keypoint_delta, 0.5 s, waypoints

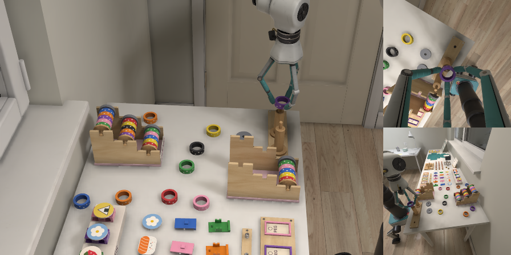R 232 976 1280, 0 100 0, 99 0 -14, 36, tips 0 -23 198, 22 13 199, -22 13 199. Base. Camera 1115, -1 64 77, 100 2 0

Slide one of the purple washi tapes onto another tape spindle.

R496540503515499497486499501t500518495i474485490m525485491
